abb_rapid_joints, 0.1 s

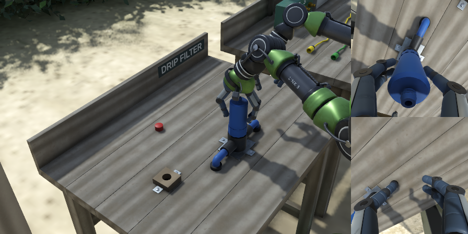R joints -22 4 99 29 -76 132, 484 -4 129, 0 0 -100, -34 -94 0, 54, tips 0 -36 146, 12 34 147, -12 35 147. L joints -12 -12 117 -26 -75 -137, 433 197 131, -1 0 -100, 86 51 -1, 56, tips 0 37 145, 12 -36 147, -12 -36 147. Torso joints 760. Camera -215 913 847, 64 -48 -60, -63 -78 -6
T_ROB_R: MoveAbsJ [-21.7,4.2,99.2,29.4,-76.2,131.7], vmax, fine, tool0;
T_ROB_R: g_MoveTo 53.7;
T_ROB_R: Set_thumb [0.0,-36.2,145.9];
T_ROB_R: Set_index [11.5,34.4,146.5];
T_ROB_R: Set_middle [-11.5,34.7,146.7];
T_ROB_L: MoveAbsJ [-11.5,-12.0,116.5,-26.4,-75.1,-137.5], vmax, fine, tool0;
T_ROB_L: g_MoveTo 55.5;
T_ROB_L: Set_thumb [0.0,36.8,145.0];
T_ROB_L: Set_index [11.5,-36.0,146.9];
T_ROB_L: Set_middle [-11.5,-35.7,146.5];
Set_torso [759.7];

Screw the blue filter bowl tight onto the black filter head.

T_ROB_R: g_MoveTo 53.8;
T_ROB_R: Set_thumb [0.0,-36.1,146.0];
T_ROB_R: Set_index [11.5,34.7,146.5];
T_ROB_R: Set_middle [-11.5,34.9,146.7];
T_ROB_L: MoveAbsJ [-15.2,-5.7,110.7,-40.2,-98.9,-102.4], vmax, fine, tool0;
T_ROB_L: g_MoveTo 56.5;
T_ROB_L: Set_thumb [0.0,37.5,145.0];
T_ROB_L: Set_middle [-11.5,-36.3,146.5];
